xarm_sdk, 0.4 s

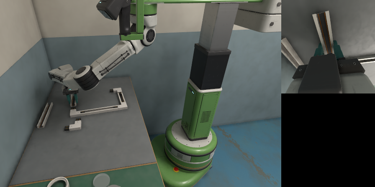R 782 -124 32, 0 0 -100, -100 -8 0, 34. Base. Camera 517 957 718, -16 -84 -52, -98 18 0
arm.set_servo_cartesian([782.4, -123.8, 32.3, 179.9, 0.1, -85.2])
arm.set_gripper_position(312)
base.move(0.0, 0.0, 0.0)

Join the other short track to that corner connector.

arm.set_servo_cartesian([781.6, -115.5, 14.2, 180.0, 0.1, -85.1])
arm.set_gripper_position(0)
